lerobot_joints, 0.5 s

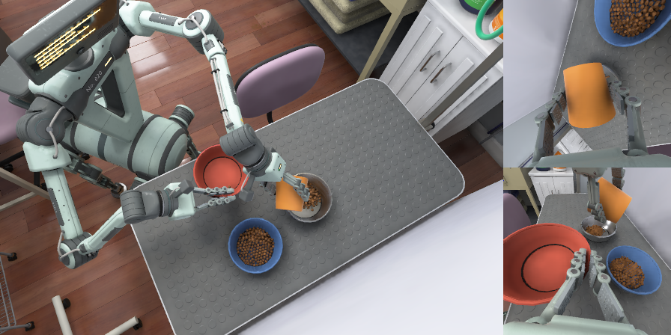R joints 35 44 -7 123 -112 77 11, 593 -181 968, 67 55 -50, 56 -82 -15, 6. L joints 111 -8 -101 48 86 -74 -28, 748 -124 996, 58 -1 -82, -82 -7 -57, 73. Torso joints 283. Camera 734 -392 1779, -13 35 -93, 93 37 1
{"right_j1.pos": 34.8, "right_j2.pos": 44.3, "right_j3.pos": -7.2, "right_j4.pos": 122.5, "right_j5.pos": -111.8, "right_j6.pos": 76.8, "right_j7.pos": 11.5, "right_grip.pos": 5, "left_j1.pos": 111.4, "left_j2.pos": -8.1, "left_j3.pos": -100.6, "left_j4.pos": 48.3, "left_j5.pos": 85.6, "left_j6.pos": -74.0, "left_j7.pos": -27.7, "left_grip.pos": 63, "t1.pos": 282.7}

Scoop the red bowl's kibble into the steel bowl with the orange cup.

{"right_j1.pos": 34.9, "right_j2.pos": 44.3, "right_j3.pos": -7.1, "right_j4.pos": 122.5, "right_j5.pos": -111.6, "right_j6.pos": 76.9, "right_j7.pos": 11.5, "right_grip.pos": 0, "left_j1.pos": 104.3, "left_j2.pos": 2.3, "left_j3.pos": -101.5, "left_j4.pos": 57.7, "left_j5.pos": 76.7, "left_j6.pos": -49.3, "left_j7.pos": -17.5, "left_grip.pos": 57, "t1.pos": 282.2}
